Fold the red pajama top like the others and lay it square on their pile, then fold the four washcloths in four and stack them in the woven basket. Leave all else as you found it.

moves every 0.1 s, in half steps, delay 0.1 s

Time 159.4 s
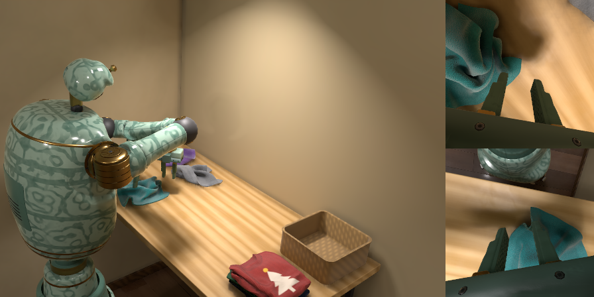C526 R423744653492599488412499548033e475665611 L457749681500600500598500482033e388706702

R479542519500512500500 L493520497
R485532513502510499500 L495516496
R492516506502506499500
hold
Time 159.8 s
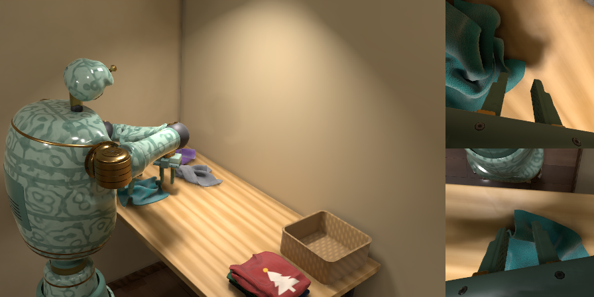C526 R418754658492599488418500557033e469672616 L456754681500600500598500482033e386709701

R500498500
hold
R500502500 L499502498
R499514498 L499512498501498502500
R496526498 L500526500
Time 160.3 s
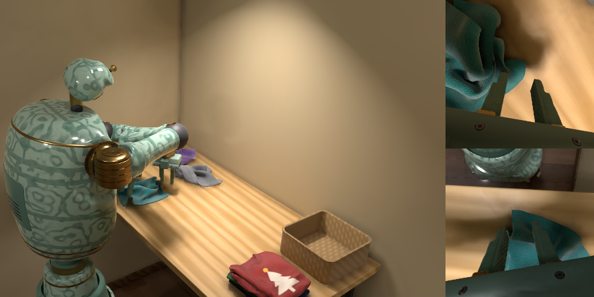C526 R417755658492599489418500558033e468673616 L456755681500600500598500482033e386709701

R496534498 L501536502
R494538499e496542498 L500538500
R494538499e498550494 L500536500
R497532499e497538495 L502530499
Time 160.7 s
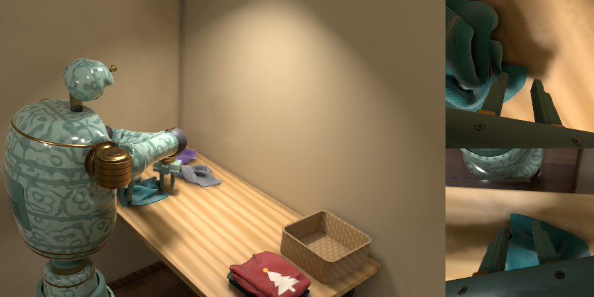C526 R417762658492599489418500558033e467679616 L456762681499600500598501483033e386713698

R499516498 L501518497
R499504498
R500500500500500500497
R500500500500500500496
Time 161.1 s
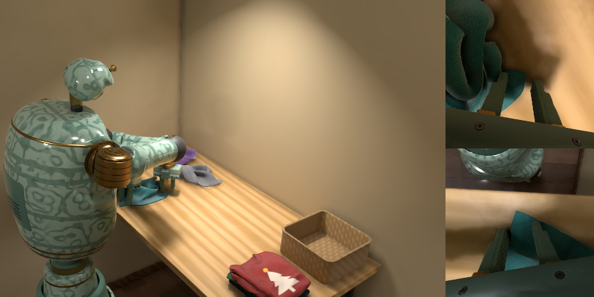C526 R416767658492599489418500558033e467684615 L456766681500600500598500483033e386715696

hold
R499498498500500500503
hold
hold
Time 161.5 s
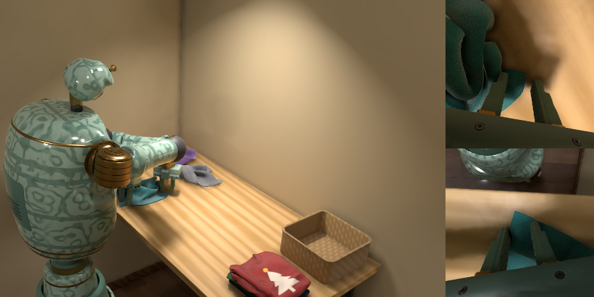C526 R416767658492599489418500558032e467684615 L456766681500600500598500483033e386715697

hold
R500502500 L498502501
R500504500
R499504498 L500502500
R499506498 L500504500
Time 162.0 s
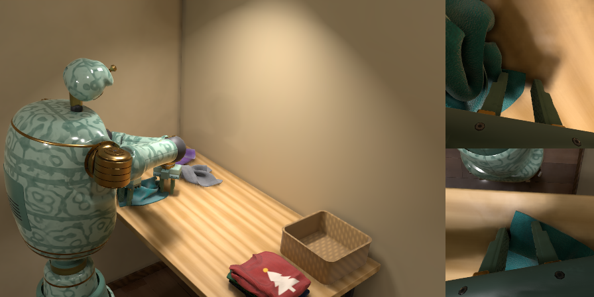C526 R416767658492599489418500558032e467684615 L456766681500600500598500483033e385715697

R499506498
hold
L500504500
hold
L499504498
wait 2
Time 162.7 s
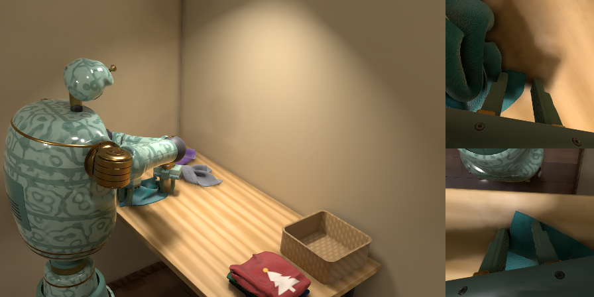C526 R416767658492599489418500558032e467684615 L456767681499600501598501483033e386715696

R499506498500500500490 L500504500500500500467
R499504498500500500490
R499504498500500500490
R499506498500498500490
R499504498498498501490
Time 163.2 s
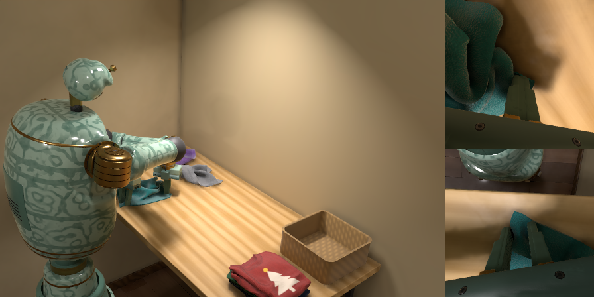C526 R416767658492599489418500558022e467684615 L456767681499600501598501483000e386715696

R502504499498500501493 L500504500
R502506499500500500494
L500506500
hold
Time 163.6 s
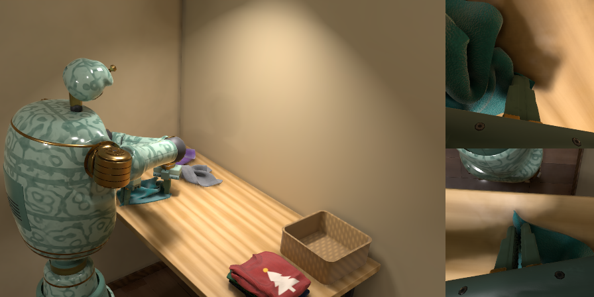C526 R416767658492599489418499557006e467685615 L456767681499600501598501482000e386715696

L499504498
hold
hold
hold
R502504499
hold
hold
R501506497
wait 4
L500506500
hold
L500504500
hold
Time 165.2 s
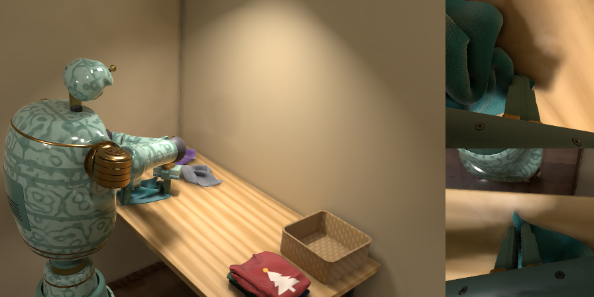C526 R416767657492599489418499557006e467685615 L456767681499600501598501482000e386715696

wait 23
L500506500
hold
L500504500
hold
hold
hold
hold
hold
hold
hold
hold
hold
hold
hold
hold
hold
hold
hold
hold
hold
L502498499499500498500
L502492499
L503486498499500498500
L503484498
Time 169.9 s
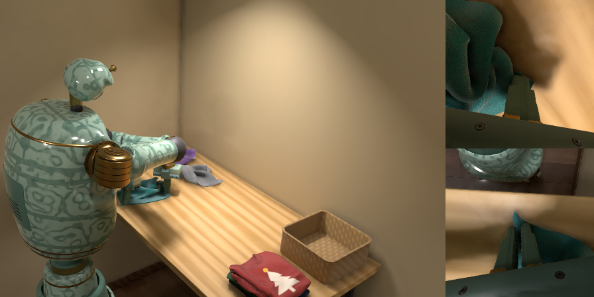C526 R416767658492599489418499557006e467685615 L456766681500600500598500482000e386715697

L502490499
hold
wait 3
L501500502
hold
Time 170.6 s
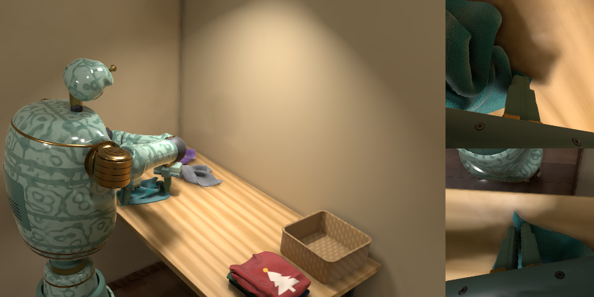C526 R416767658492599489418499557006e467685615 L457764681500600500598500482000e386714697

L500498500
hold
hold
hold
L502490499500500500536
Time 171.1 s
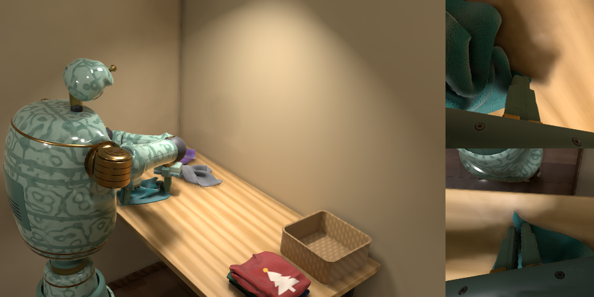C526 R416767658492599489418499557006e467685615 L457764681500600500598500482000e386714697

L503480498
L507474495
L508472497
L508474497
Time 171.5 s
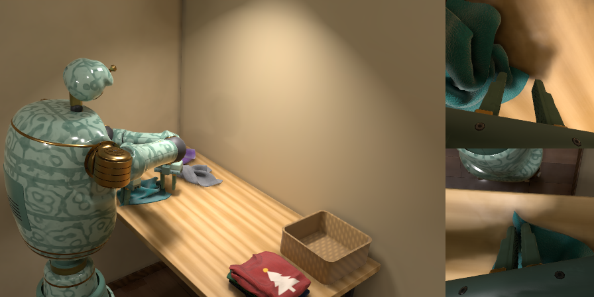C526 R416767658492599489418499557006e467685615 L457760681500600500598500482036e387712698

L505480497
L502486496
hold
hold
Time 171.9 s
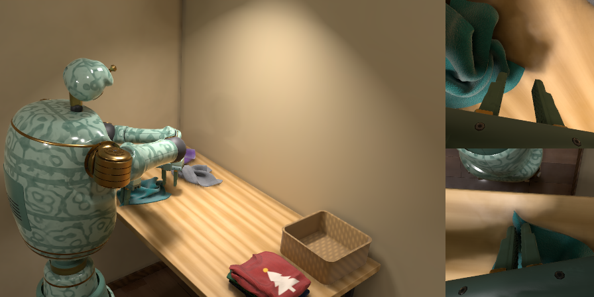C526 R416767658492599489418499557006e467685615 L459756680500600500598500482036e389710699

hold
L503508498500504500500
L507518493500510500500
L512524489500512500500
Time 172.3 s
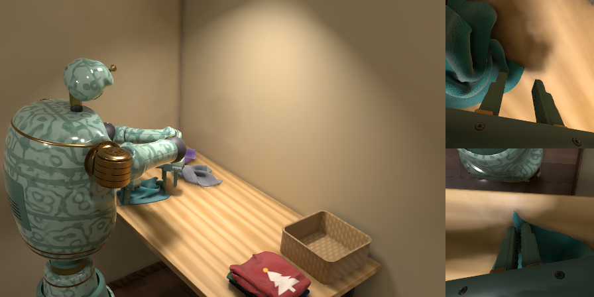C526 R416767658492599489418499557006e467685615 L459757680500600500598500480036e389710698

L515528487500512500500
L515530487500514500500
L514528485500514500500
L514524488500512500500
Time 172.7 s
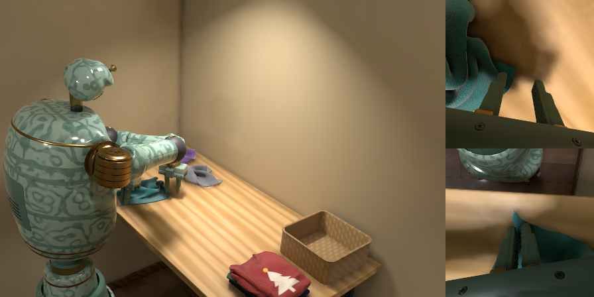C526 R416767658492599489418499557006e467685615 L462763677500600499595500470036e392713694

L510518490500510500500
L505510494
hold
hold
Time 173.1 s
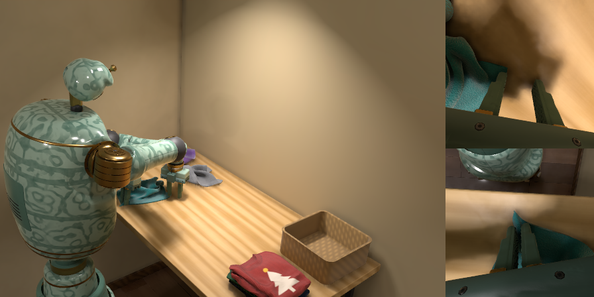C526 R416767657492599489418499557006e467685615 L464767675499600500594500465036e394715691

L498500501
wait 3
L500500500
L500502500
hold
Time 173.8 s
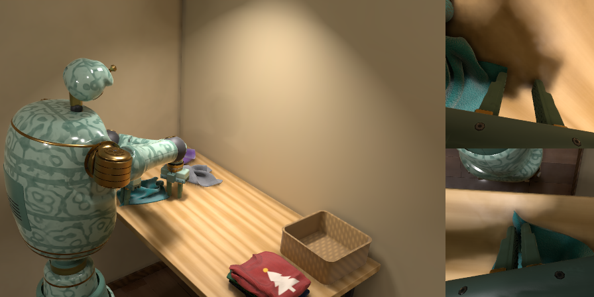C526 R416767658492599489418499557006e467685615 L464767675500600500594500465036e394715691

L500502500
L500504500
hold
hold
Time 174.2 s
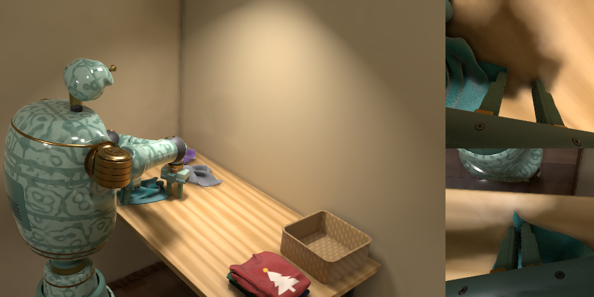C526 R416767657492599489418499557006e467685615 L464768675499600500594500465036e394715691

hold
L503502498
L507502495
L510502493
L512502492
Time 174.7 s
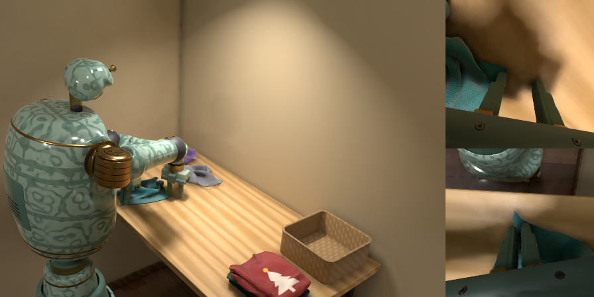C526 R416767658492599489418499557006e467685615 L465768675499600500594501465036e394715690

L515502490
L517502489
L516502492501500497500
L516502492
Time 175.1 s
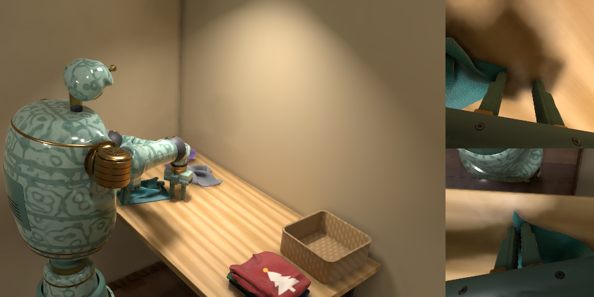C526 R416767657492599489418499557006e467685615 L468768673499600500594501465037e397714688

L515502490
L515502490
L513500491
L511502495
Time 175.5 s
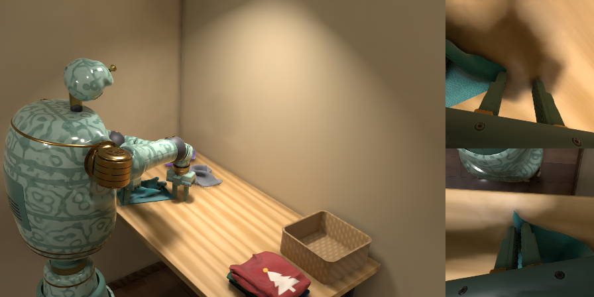C526 R416767657492599489418499557006e467685615 L471768671500600500594500465036e400714686

Le504494502
hold
hold
L502488499
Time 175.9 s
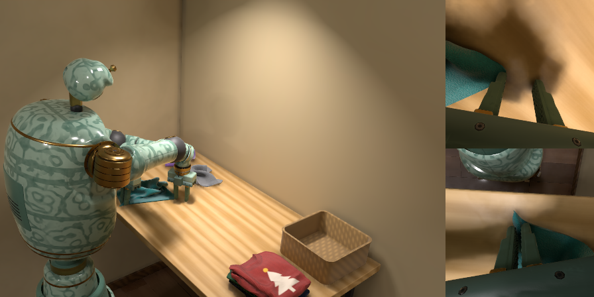C526 R416767657492599489418499557006e467685615 L472768671500600500594500465037e401713686

L502476499501498497500
L498470501
L492468503
L480470506
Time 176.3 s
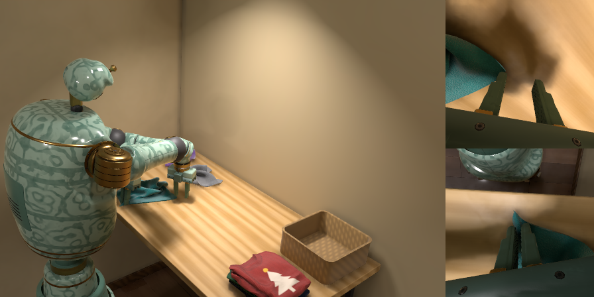C526 R416767657492599489418499557006e467685615 L472763671501600500594499466036e401711688

L470474509
L466480511
L468486510
L482494505
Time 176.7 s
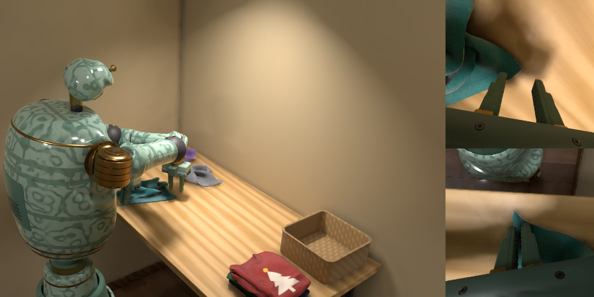C526 R416767657492599489418499557006e467685615 L465757673501600501594499466036e396710693

hold
L499500498
hold
L500500500500502500496
L499500503500508500500
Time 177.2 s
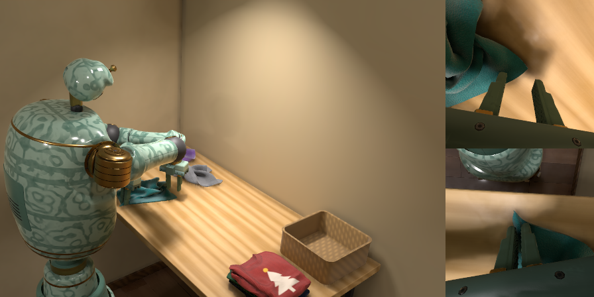C526 R416767657492599489418499557006e467685615 L464757673501600500594499466036e394710695

L496500505498514501500
L493502507499522503500
L491506508501528502500
L493510507500530500500
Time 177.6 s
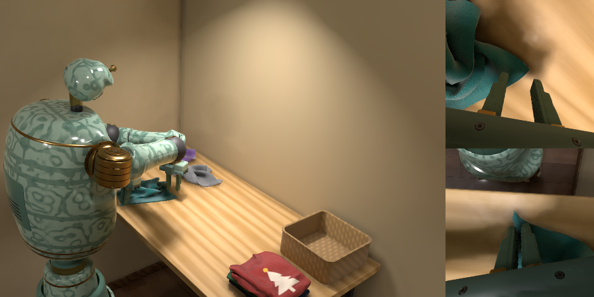C526 R416767657492599489418499557006e467685615 L463757674500600500590500456032e394710695

L495512506500530500500
L496518505500530500500
L497524502500530500500
L498530501500526500500
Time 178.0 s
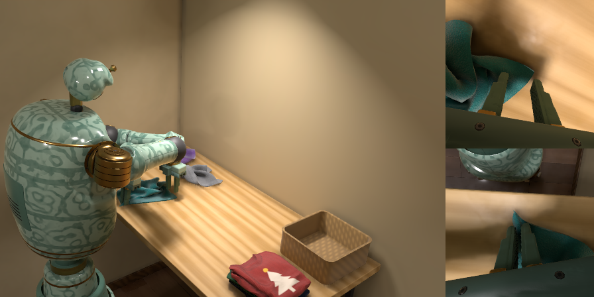C526 R416767657492599489418499557006e467685615 L462760676500600500577500436032e392712695

L498532501500518500500
L498520501500510500500
L499506498
hold
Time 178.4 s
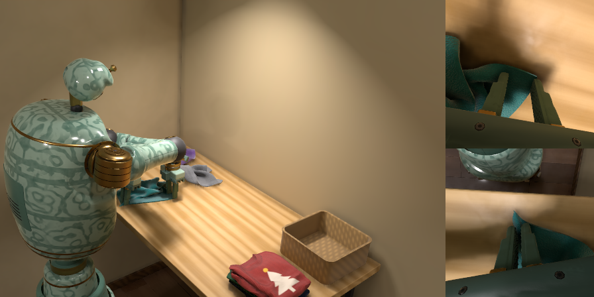C526 R416767657492599489418499557006e467685615 L461766676500600500566500425032e391715693

hold
hold
L500502500
L500504500
L500504500
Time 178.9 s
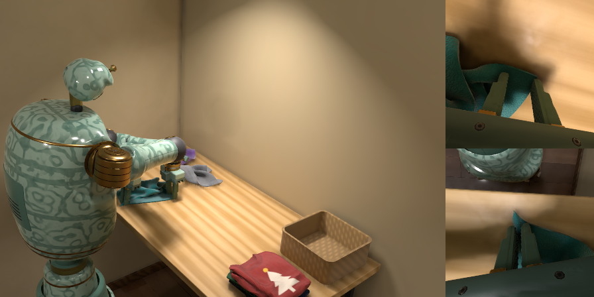C526 R416767657492599489418499557006e467685615 L461767676500600500566500425032e391715693

L500506500
L500506500
hold
hold
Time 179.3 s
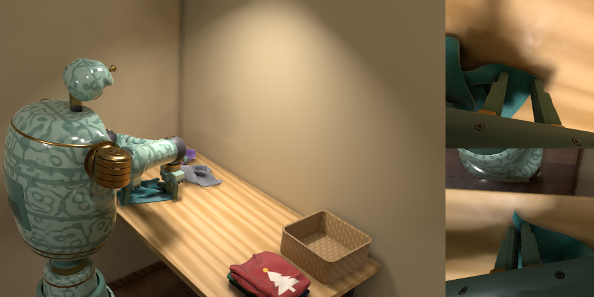C526 R416767657492599489418499557006e467685615 L461767676500600500566500425032e391715693

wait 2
L500504500500500500490
L500506500500500500490
L499504498500500500490
L499504498500500500490
L501504497500500500493
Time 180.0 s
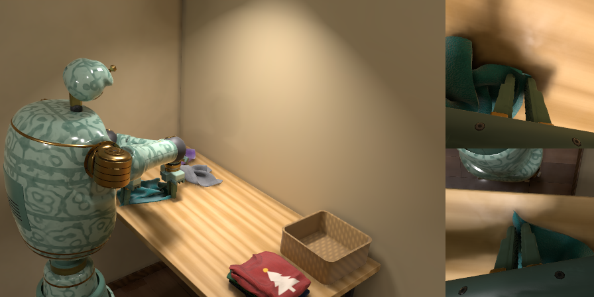C526 R416767657492599489418499557006e467685615 L461767676500600500566500425015e391715693

L499504498500500500493
hold
hold
L500506500
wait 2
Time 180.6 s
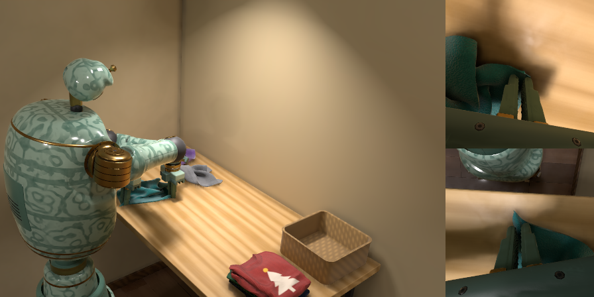C526 R416767657492599489418499557006e467685615 L462768676500600500566500425007e391715693

L500504500
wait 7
L499506498
hold
L500504500
hold
hold
hold
hold
hold
hold
L499506498
hold
L500504500
hold
hold
hold
hold
L499506498
hold
hold
L500504500
hold
hold
hold
L499506498
hold
hold
L500504500
hold
hold
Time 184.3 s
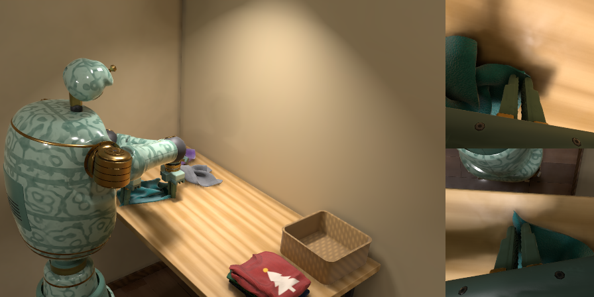C526 R416767657492599489418499557006e467685615 L462768676500600500566501425007e391715693

hold
L499506498
hold
hold
hold
L500504500
hold
hold
L499506498
hold
hold
L500504500
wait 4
L499506498
hold
hold
hold
R502494499499502498500 L498494501
R503482498499504498500 L501482504
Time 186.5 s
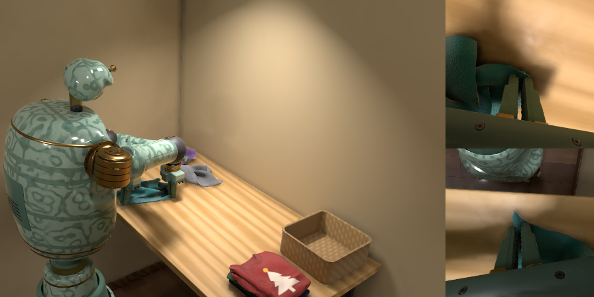C526 R416767657492599489418499558006e467685615 L461767676500600500566501425006e391715693

R506468498501506497500 L502470506
R507458495502508496500 L502460506499502498500
R508450494502510496500 L505452507
R511444495502510496500 L505446507498502501500
